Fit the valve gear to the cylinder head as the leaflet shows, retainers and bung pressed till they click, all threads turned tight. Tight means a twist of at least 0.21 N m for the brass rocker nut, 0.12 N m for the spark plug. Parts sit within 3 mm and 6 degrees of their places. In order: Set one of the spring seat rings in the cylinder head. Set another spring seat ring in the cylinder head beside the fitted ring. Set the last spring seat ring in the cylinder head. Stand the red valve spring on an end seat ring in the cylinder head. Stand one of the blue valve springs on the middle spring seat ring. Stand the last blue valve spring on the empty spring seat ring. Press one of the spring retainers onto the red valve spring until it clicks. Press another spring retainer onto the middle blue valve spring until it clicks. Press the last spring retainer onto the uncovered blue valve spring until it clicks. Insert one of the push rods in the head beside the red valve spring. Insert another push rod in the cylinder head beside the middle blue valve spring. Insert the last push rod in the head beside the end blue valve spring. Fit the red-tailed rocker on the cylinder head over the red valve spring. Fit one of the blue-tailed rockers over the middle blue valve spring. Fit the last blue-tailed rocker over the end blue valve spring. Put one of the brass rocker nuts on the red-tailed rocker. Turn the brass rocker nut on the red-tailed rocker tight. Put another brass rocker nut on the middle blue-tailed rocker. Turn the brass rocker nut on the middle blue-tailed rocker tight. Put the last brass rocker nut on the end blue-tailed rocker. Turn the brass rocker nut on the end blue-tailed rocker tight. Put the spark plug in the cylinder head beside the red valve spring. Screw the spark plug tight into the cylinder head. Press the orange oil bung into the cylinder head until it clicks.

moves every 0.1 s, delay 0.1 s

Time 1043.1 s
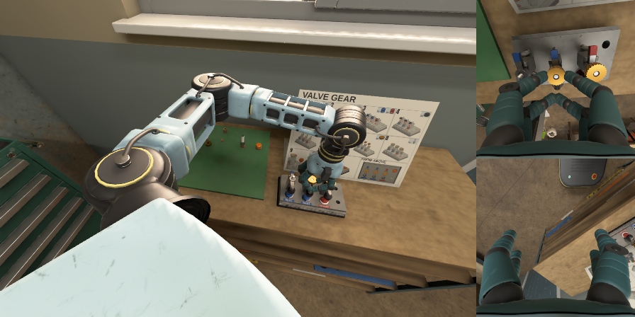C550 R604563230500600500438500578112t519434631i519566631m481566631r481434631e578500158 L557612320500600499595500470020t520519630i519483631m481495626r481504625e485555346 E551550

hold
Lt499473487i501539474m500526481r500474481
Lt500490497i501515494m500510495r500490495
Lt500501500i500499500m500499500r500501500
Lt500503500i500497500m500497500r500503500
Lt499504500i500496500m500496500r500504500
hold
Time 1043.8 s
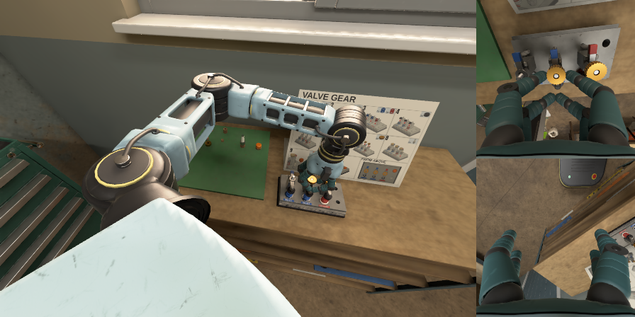C550 R604564230500600500438500578112t519434631i519566631m481566631r481434631e578500158 L557612320500600499595500469026t520522630i519480631m481493626r481507626e485555346 E551550

hold
Li500498500m500492502r500508502
L500498500i500498500m500489503r500511503
L499489500t499500501m500488504r500512504
L497480501500499500500m500491503r500509503
L486474509500492500500m500494502r500506502
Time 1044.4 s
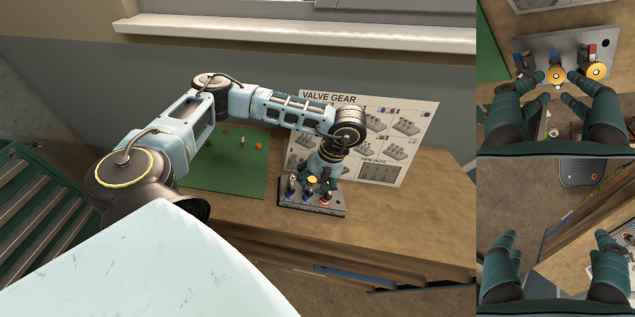C550 R604564230500600500438500578112t519434631i519566631m481566631r481434631e578500158 L557610320500600499595500469031t519524631i519476631m481481629r481519629e485554346 E551550

L472475520500484500500t500501500m500496501r500504501
L454487533500474500500
L441500542500467500500
L433511547500463500500
L430516549500460501500
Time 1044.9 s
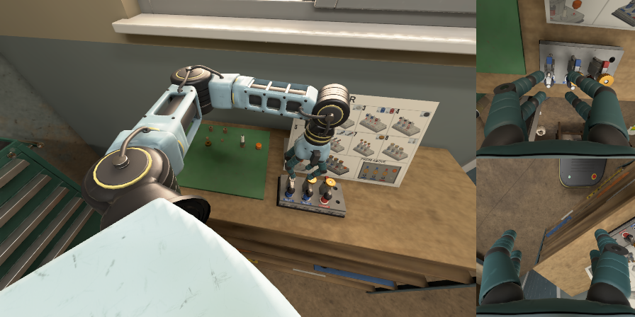C550 R604564230500600500438500578112t519434631i519566631m481566631r481434631e578500158 L544605330501600499600499496033t519525631i519476631m481476631r481524631e466553349 E551550

L430518550500460501500
L430518550500459501500
L429518550500459501500
L429518550501459501500
L429518549501460501500
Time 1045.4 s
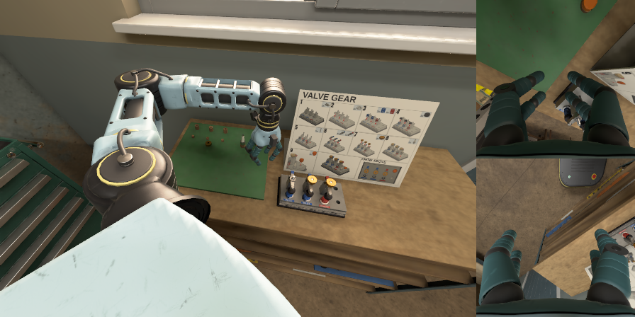C550 R605563230500600500438500578112t519434631i519566631m481566631r481434631e578500158 L520611348501600499590500544033t519525631i519476631m481476631r481524631e443553344 E551550

L429518549501460501500
L429517549500460501500
L430517550500460501500e471495479
L430517550500460501500e477497482
L432517548501461501500e483498486
